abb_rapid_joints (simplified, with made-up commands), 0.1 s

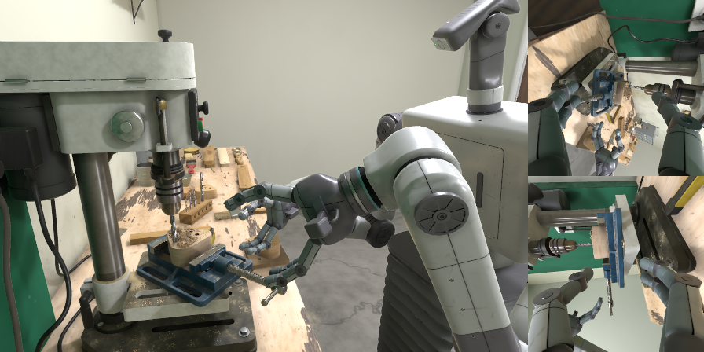R joints 10 7 -4 125 -139 45 -28, 600 -77 987, 85 52 -11, -9 -6 -99, 66, tips 0 -41 146, 12 41 147, -12 43 147. L joints 48 12 2 115 -140 97 -19, 642 150 1096, 70 -47 -54, 38 -39 84, 104, tips 0 61 147, 12 -60 148, -12 -60 148. Torso joints 189. Camera 760 565 1338, -28 -90 -32, -95 30 -1
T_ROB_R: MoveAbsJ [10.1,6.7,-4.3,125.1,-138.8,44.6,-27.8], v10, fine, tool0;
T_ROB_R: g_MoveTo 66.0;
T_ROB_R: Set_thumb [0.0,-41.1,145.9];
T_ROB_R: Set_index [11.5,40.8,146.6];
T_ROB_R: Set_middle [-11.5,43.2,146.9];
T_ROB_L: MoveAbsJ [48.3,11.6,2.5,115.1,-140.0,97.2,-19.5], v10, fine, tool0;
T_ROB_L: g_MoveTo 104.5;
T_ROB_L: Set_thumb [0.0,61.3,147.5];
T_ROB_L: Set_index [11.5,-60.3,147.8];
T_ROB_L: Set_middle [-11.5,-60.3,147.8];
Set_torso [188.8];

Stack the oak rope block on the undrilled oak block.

T_ROB_R: MoveAbsJ [9.3,9.3,0.9,126.5,-135.4,45.7,-27.5], v300, fine, tool0;
T_ROB_R: g_MoveTo 69.7;
T_ROB_R: Set_thumb [0.0,-43.8,146.0];
T_ROB_R: Set_index [11.5,43.0,146.9];
T_ROB_R: Set_middle [-11.5,42.8,146.7];
T_ROB_L: MoveAbsJ [53.3,14.0,-5.1,114.6,-142.5,99.1,13.6], v400, fine, tool0;
T_ROB_L: g_MoveTo 109.4;
T_ROB_L: Set_thumb [0.0,65.3,145.5];
T_ROB_L: Set_index [11.5,-64.3,146.8];
T_ROB_L: Set_middle [-11.5,-64.3,146.8];
